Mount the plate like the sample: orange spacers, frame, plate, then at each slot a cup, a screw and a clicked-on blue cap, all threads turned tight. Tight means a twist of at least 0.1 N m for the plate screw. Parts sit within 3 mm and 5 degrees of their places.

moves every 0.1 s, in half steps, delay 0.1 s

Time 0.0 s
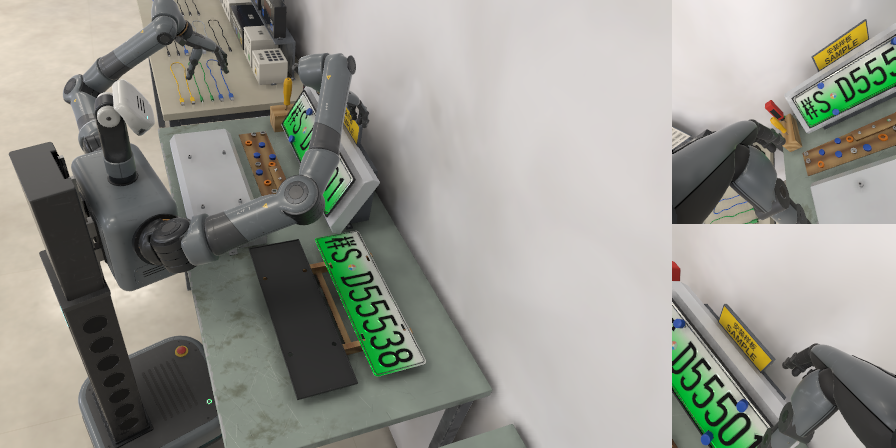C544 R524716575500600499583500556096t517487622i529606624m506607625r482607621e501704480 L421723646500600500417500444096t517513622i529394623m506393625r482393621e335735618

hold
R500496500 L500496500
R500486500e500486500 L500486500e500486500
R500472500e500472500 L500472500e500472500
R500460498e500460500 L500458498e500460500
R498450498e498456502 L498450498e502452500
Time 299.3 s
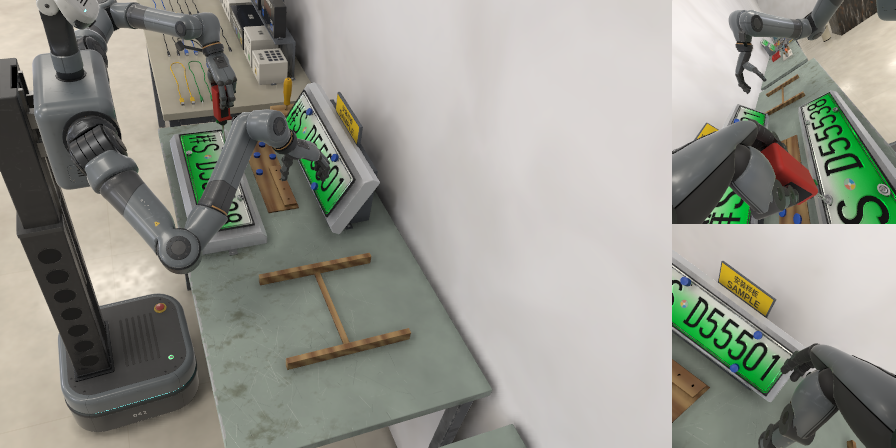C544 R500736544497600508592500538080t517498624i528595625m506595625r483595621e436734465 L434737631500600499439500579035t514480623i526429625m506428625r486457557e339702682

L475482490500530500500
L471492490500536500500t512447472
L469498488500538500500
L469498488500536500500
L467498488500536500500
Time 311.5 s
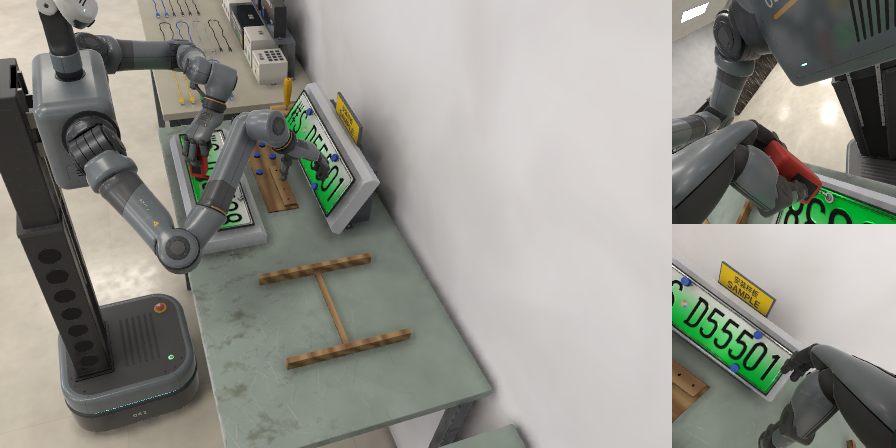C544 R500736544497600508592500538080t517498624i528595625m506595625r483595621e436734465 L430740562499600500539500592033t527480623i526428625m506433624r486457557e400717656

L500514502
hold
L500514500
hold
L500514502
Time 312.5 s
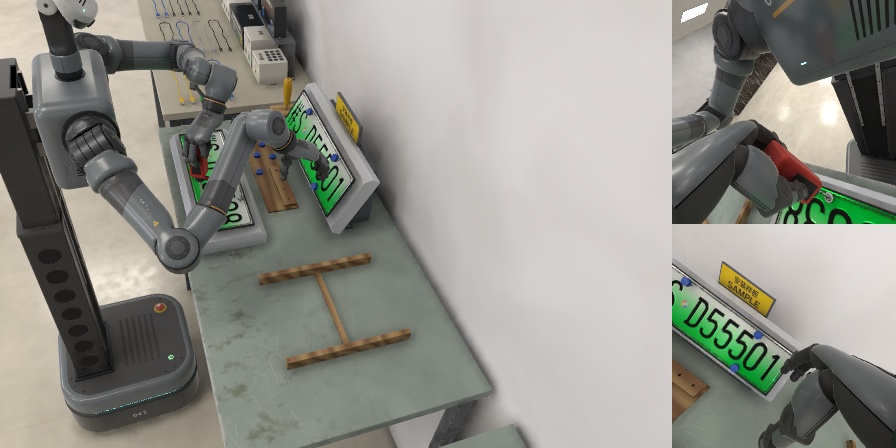C544 R500736544497600508592499538080t517498624i528595625m506595625r483595621e436734465 L430741562499600500539500592033t527480623i526428625m506433624r486457557e400717656

hold
hold
hold
hold
hold
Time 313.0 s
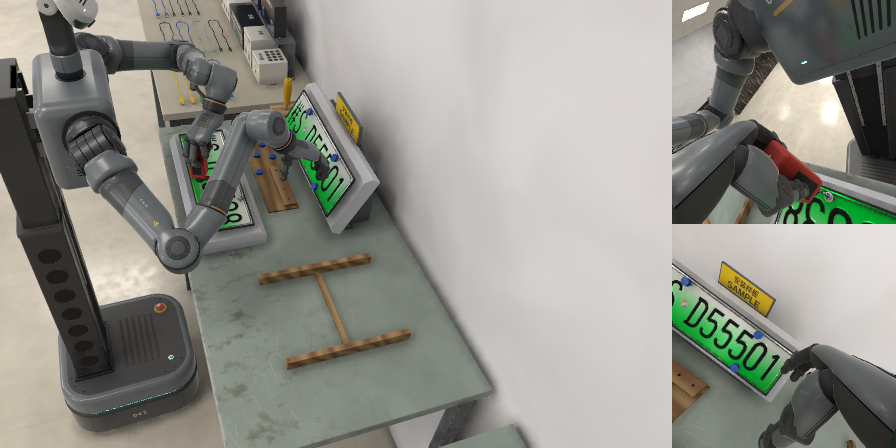C544 R500736544497600508592500538080t517498624i528595625m506595625r483595621e436734465 L430741562499600500538500592033t530480623i526427625m506434623r486457557e400718656

L498512502t495447473
hold
hold
L498508502500502502500t492447474m500520489
L498504502500500502500
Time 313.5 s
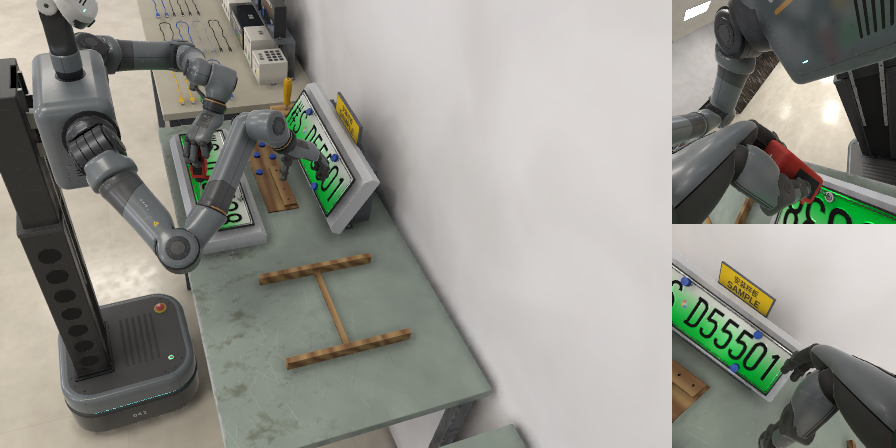C544 R500736544497600508592500538080t517498624i528595625m506595625r483595621e436734465 L430741561499600500537500593032t532480623i526427625m506435623r486457557e400718656

L498500502500496500500
L498498500500494500500
L498496500500494500500
L500494500500494500500t493447473
L500494500500494500500
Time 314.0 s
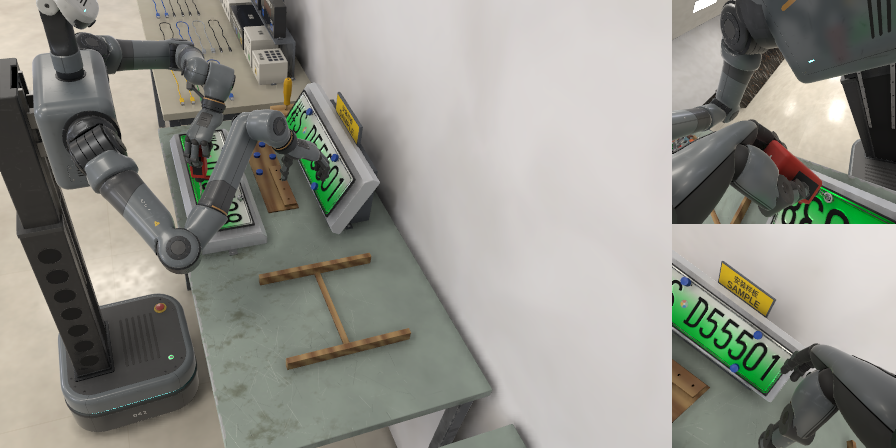C544 R500736544497600508592500538080t517498624i528595625m506595625r483595621e436734465 L430741562498600500530500595033t529480623i526427625m506434624r486457557e399718657

L500492500498492500500
L500492498498492500500
L500492498500492500500m500524487
L500490498500490500500
L500490498500490500500
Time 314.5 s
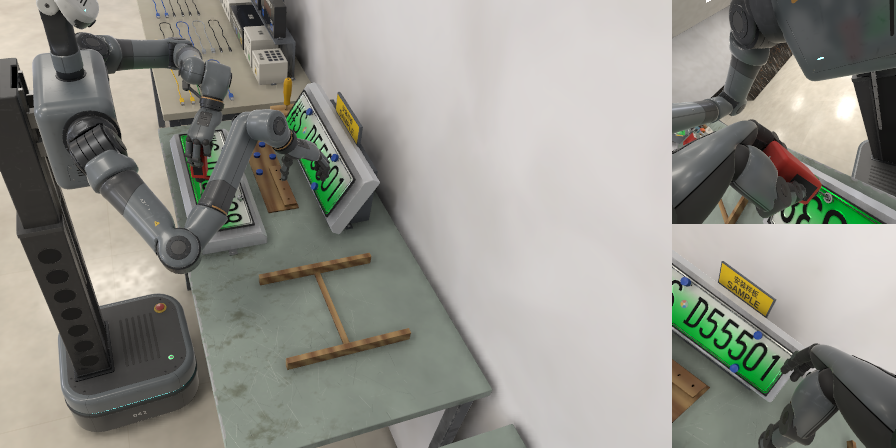C544 R500736544497600508592500538080t517498624i528595625m506595625r483595621e436734465 L430741562498600500520500598034t524480623i526427625m506432624r486457557e397718659

L500490500500492500500
L500490500500492500500
L500490500498492498500t502447473i498529489m500527486
L498490500498492498500
L498490500500496500500
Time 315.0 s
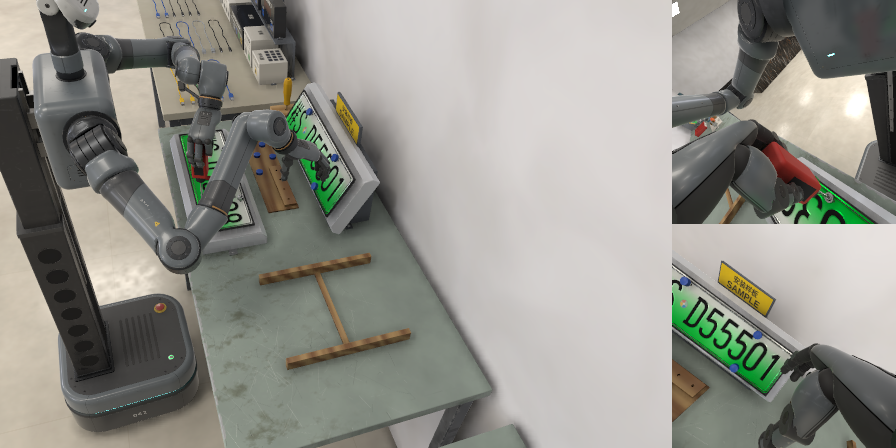C544 R500736544497600508592500538080t517498624i528595625m506595625r483595621e436734465 L430741562499600500510501599034t520480623i526428625m506430625r486457557e395718661

hold
Lt507448474i498529490
L500500500
hold
Lt507447473
